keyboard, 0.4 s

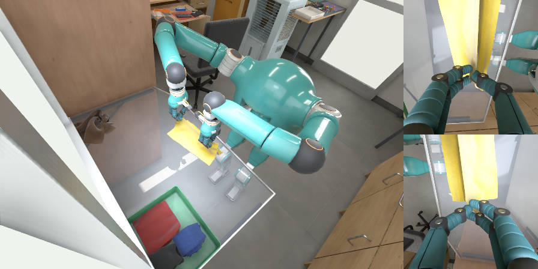R -22 642 608, 8 99 8, -72 11 -68, 0, tips 0 -5 145, 12 5 147, -12 -3 144. L 109 645 475, 8 99 6, 73 -10 67, 0, tips 0 9 146, 12 -5 147, -12 -4 148. Base. Camera 1574, 9 78 62, 99 -12 0

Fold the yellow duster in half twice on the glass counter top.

R> d19 r34 w16 i4 e1 l4 L> d17 r32 w13 i3 e1 l4
